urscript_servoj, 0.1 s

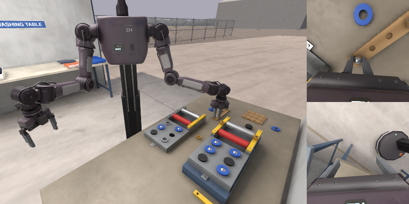R joints 14 8 17 91 13 -107 82, 490 -392 166, 0 0 -100, -93 38 0, 110. L joints 9 12 62 70 21 -84 85, 264 631 28, 0 0 -100, 19 98 0, 25. Torso joints 915. Base. Camera 1063 45 619, -87 12 -48, 14 99 0
servoj([0.2392, 0.1412, 0.2937, 1.5906, 0.2246, -1.8664, 1.4227]) # right
rq_move(0) # right
servoj([0.1563, 0.2131, 1.0897, 1.2198, 0.3734, -1.4738, 1.4748]) # left
rq_move(198) # left
set_torso([0.915])
set_base([0.000, 0.000, 0.0000])

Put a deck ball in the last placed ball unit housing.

rq_move(225) # left
set_base([0.000, 0.000, -0.0002])
